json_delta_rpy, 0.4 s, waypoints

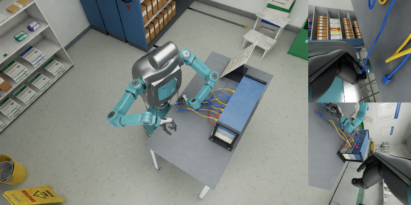R 515 -270 1190, 65 0 -76, 1 100 1, 14, tips 15 26 124, 15 68 126, 6 44 74. L 230 41 866, -43 -57 -70, 79 -61 1, 3, tips 16 -33 124, 16 -58 125, 6 -45 62. Base. Camera 969 -637 2526, -45 26 -85, 62 78 -9

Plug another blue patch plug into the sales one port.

{"right": {"position": {"x": -0.1, "y": -0.2, "z": -0.3}, "thumb": {"thumb_x": 0.3, "thumb_y": 0.3, "thumb_z": 0.0}, "index": {"index_x": 0.1, "index_y": -0.2, "index_z": -0.4}, "middle": {"middle_x": 0.0, "middle_y": 0.1, "middle_z": 0.2}}, "left": {"position": {"x": -0.4, "y": -0.2, "z": 93.3}, "rotation": {"roll": 0.4, "pitch": 0.6, "yaw": -3.2}, "grip": 0.00, "thumb": {"thumb_x": 2.4, "thumb_y": -18.8, "thumb_z": -6.6}, "index": {"index_x": 3.1, "index_y": 17.8, "index_z": -7.0}, "middle": {"middle_x": -0.1, "middle_y": 0.4, "middle_z": 0.5}}}
